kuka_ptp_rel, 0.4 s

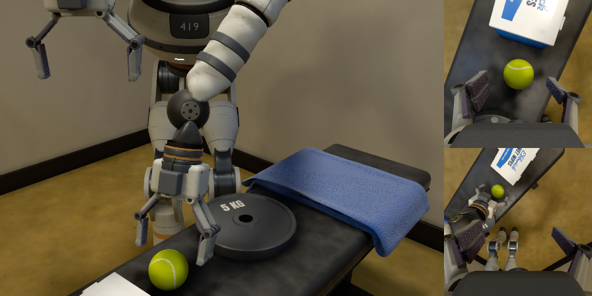R joints 151 23 54 89 -58 -72 51, 481 -128 787, 0 0 -100, 0 -100 0, 120. L joints 118 -9 33 65 -85 -27 60, 528 -16 511, 31 -12 -94, -37 -93 0, 104. Torso joints 329. Camera 1069 48 938, -91 3 -41, 3 100 1

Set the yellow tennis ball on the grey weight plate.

L: PTP_REL {A1 -7.02, A2 -1.06, A3 1.32, A4 -10.16, A5 3.52, A6 -1.04, A7 -8.41}
L: GRIP(98.0)
